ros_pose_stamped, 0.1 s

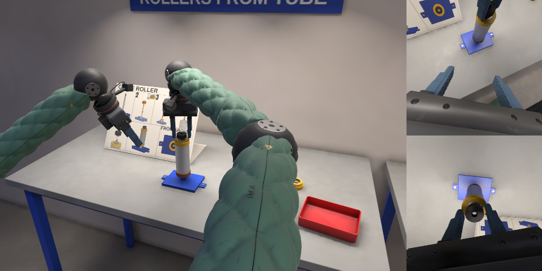R 932 265 196, 0 0 -100, -44 90 0, 41. L 785 352 227, 41 -23 -88, -48 -88 0, 78. Base. Camera 128 -257 633, 80 43 -42, 48 -88 -1
right_pose: {position: {x: 0.9325, y: 0.2654, z: 0.1958}, orientation: {x: -0.224, y: 0.975, z: 0.000, w: 0.001}}
right_gripper: {position: 0.0414}
left_pose: {position: {x: 0.7846, y: 0.3520, z: 0.2265}, orientation: {x: 0.940, y: -0.240, z: 0.234, w: 0.061}}
left_gripper: {position: 0.0780}
base: {forward: 0.0000, left: 0.0000, turn_left: 0.000}

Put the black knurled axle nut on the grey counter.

right_pose: {position: {x: 0.9321, y: 0.2649, z: 0.1950}, orientation: {x: 0.006, y: 1.000, z: 0.000, w: 0.001}}
right_gripper: {position: 0.0473}
left_pose: {position: {x: 0.7844, y: 0.3518, z: 0.2267}, orientation: {x: 0.940, y: -0.240, z: 0.234, w: 0.060}}
